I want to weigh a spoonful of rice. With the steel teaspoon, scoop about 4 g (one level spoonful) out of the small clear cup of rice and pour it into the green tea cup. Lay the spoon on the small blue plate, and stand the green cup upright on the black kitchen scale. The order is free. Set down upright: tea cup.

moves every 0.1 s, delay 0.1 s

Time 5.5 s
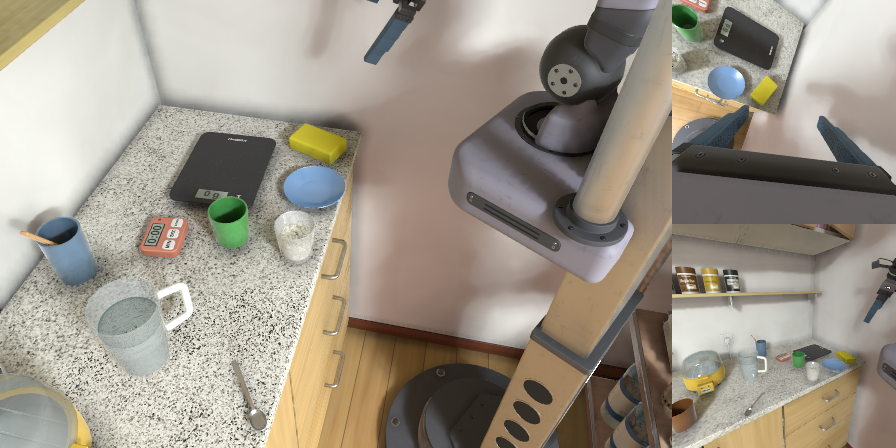C546 R512620488463586534503465593128e589526417

hold
R498502496499498499500
R496505490499496498491
R491510479497491496500
R486516467495484493492
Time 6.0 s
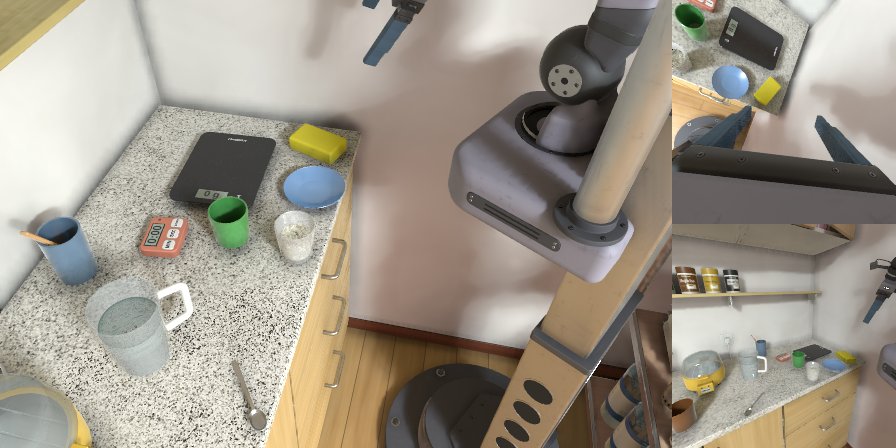C546 R510622483463588529495467594119e588526418

R481521456494479491500
R478524449492476490491
R478525445491474489500
R479526444491473489492
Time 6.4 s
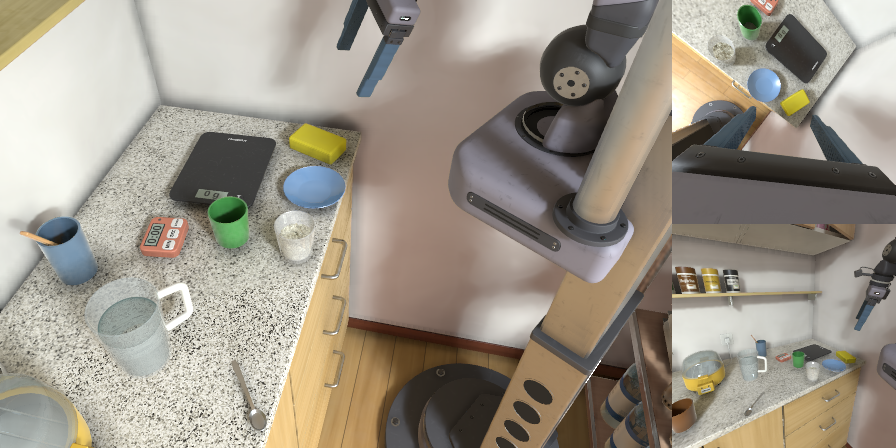C546 R502632463471595509459480589102e580525425

R479526444492473490500
R479525444492473491492
R479524444491473491500
R479524445491473492491
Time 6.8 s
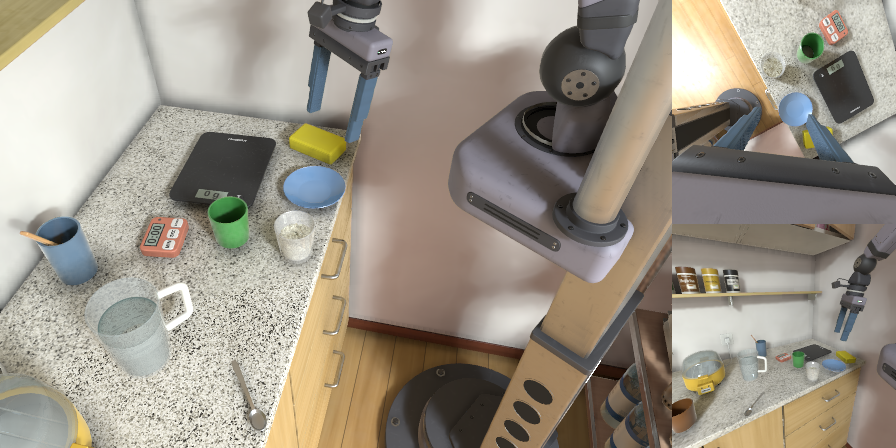C546 R493642439487598489426497567086e562527430

R479524445491474493500
R479524446492475495492
R479524446492476496500
R479524446491477497491
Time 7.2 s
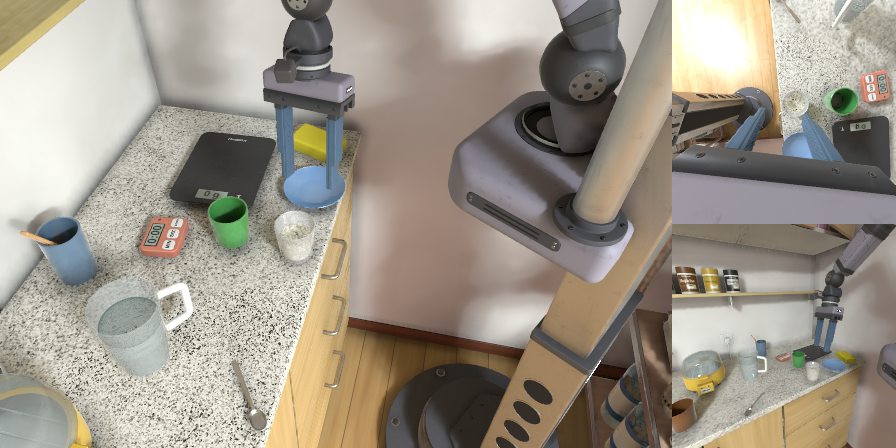C546 R484654413505597475405512530060e542536428

R479523445491477498500
R480523446491478500492
R480523446491479501500
R480522446490479502491
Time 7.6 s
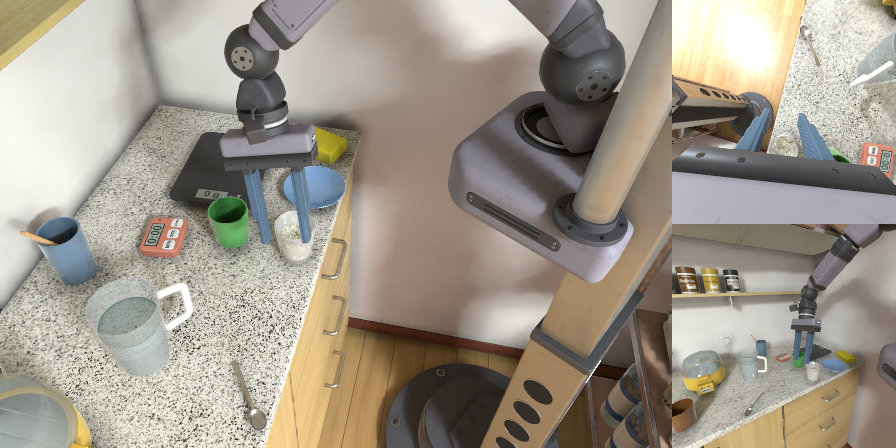C546 R476664390516593466401515496043e526549421

R480522445490479503500
R479523446490480504492
R480524448490482505500
R482524452490484506493
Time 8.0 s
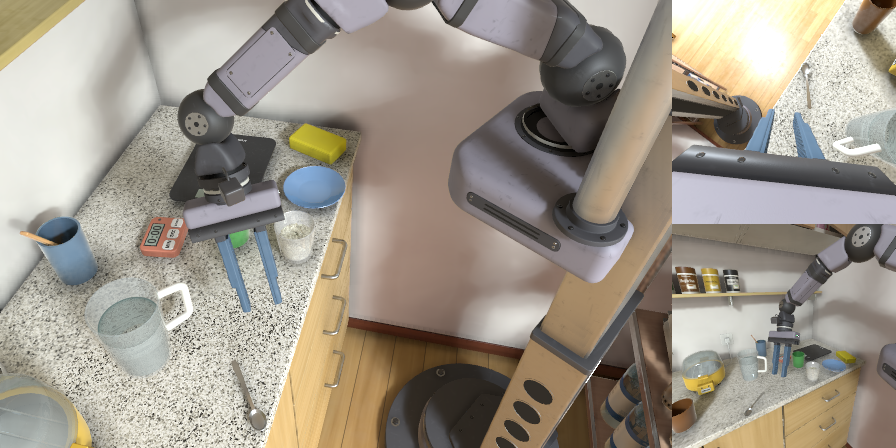C546 R469673370522589460405510469035e515567411

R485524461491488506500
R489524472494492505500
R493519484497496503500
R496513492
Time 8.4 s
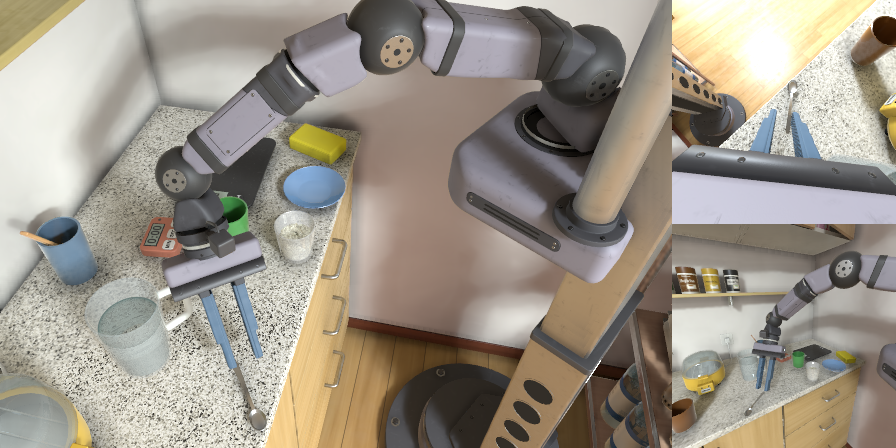C546 R464683356523587456411501455028e511581406

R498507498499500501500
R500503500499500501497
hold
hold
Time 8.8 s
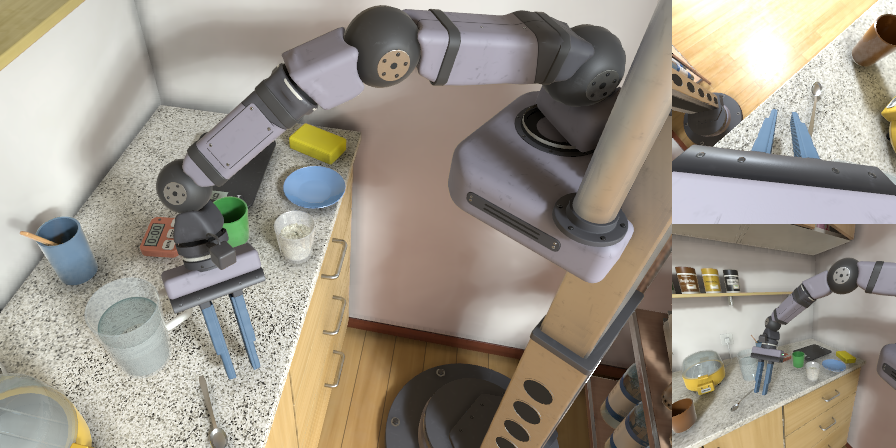C546 R464684356522587455411499455025e510582405

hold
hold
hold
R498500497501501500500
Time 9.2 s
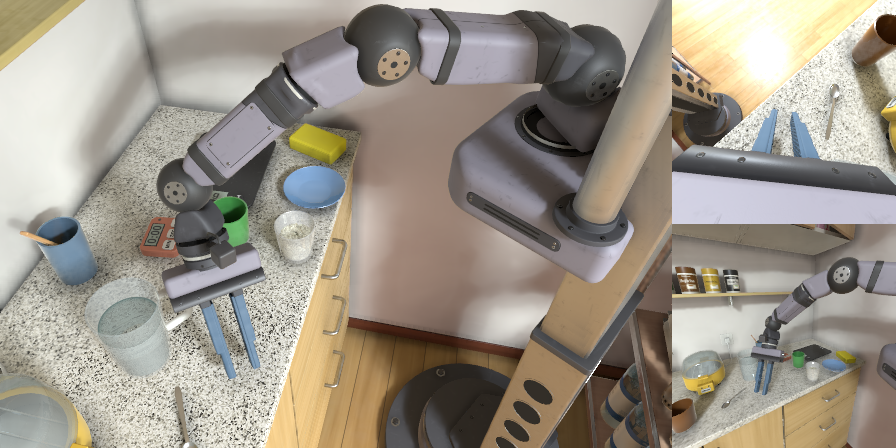C546 R464684356522587455410500455025e510582405

R496499492501501501503
R493500484502501503500
R489500478503502505500
R483501474504503507500
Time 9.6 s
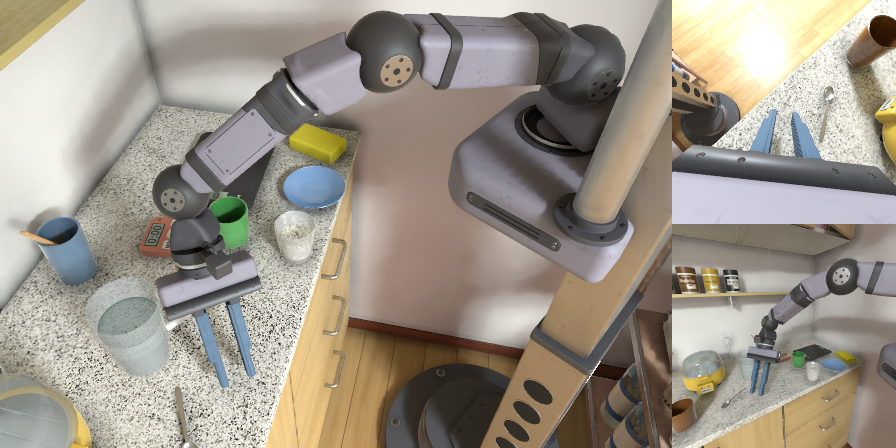C546 R461684350517589457410497457028e511583402

R478502473504504508500
R477503476503504507500
R479502480503503506500
R484502487502502505500
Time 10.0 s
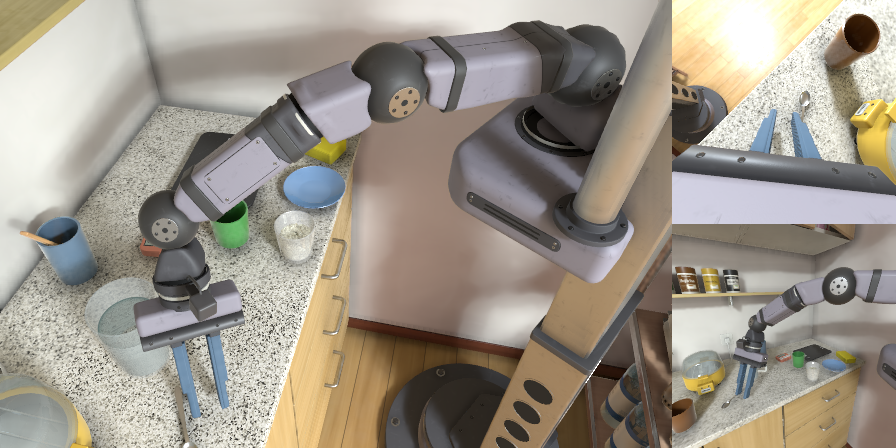C546 R451685339506592462408490462028e512592395

R490501492501501503500
hold
hold
R500501500
